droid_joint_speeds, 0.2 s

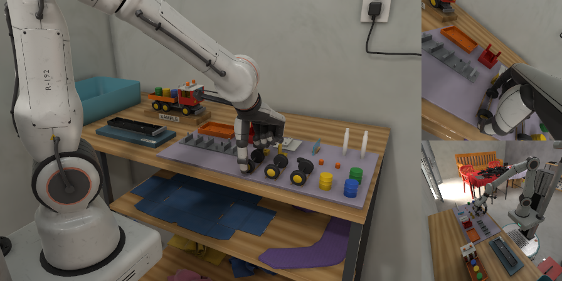R joints 32 -3 131 39 32 -81, 506 -170 39, 1 0 -100, 100 4 1, 57, tips 21 13 177, 21 120 178, 9 62 105, -14 57 94, -31 56 85. Torso joints 375. Base. Camera -258 -545 465, 76 51 -40, 55 -84 -3

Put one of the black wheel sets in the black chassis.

[-0.01, 0.00, 0.01, 0.03, -0.02, -0.02, 0.62, 0.000, 0.005, 0.000, 0.000, -0.006, 0.000, 0.000, 0.000, 0.000, 0.000, 0.000, 0.000, 0.000, 0.000, 0.000, 0.000, 0.000, 0.000, 0.00]
